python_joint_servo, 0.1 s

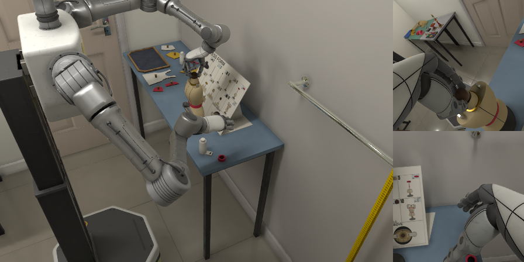R joints 25 47 -66 112 -19 -51 128, 593 -123 988, 34 56 -76, 92 -36 15, 100, tips 9 -7 134, 24 109 135, 7 109 135, -11 110 131. L joints 89 31 -89 82 117 -105 -145, 598 111 1115, 0 -1 -100, 85 -52 0, 19, tips 16 -33 134, 26 -69 136, 7 -67 135, -11 -47 60. Torso joints 911. Base. Camera 45 -1137 1916, 31 70 -64, 91 -42 -1
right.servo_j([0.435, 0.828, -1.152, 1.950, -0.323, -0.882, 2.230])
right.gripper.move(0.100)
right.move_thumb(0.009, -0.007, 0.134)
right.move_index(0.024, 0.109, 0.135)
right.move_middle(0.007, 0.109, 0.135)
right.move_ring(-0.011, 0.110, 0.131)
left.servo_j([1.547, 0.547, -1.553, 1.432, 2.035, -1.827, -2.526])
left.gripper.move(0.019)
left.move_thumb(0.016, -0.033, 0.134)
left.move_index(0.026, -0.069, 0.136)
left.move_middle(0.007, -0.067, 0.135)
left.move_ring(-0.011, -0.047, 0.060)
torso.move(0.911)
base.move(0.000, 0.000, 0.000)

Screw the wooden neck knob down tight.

right.servo_j([0.434, 0.825, -1.152, 1.945, -0.326, -0.879, 2.231])
left.servo_j([1.525, 0.537, -1.525, 1.452, 1.971, -1.873, -2.566])
left.gripper.move(0.004)
left.move_thumb(0.017, -0.058, 0.125)
left.move_index(0.023, -0.053, 0.131)
left.move_middle(0.007, -0.057, 0.131)
torso.move(0.913)
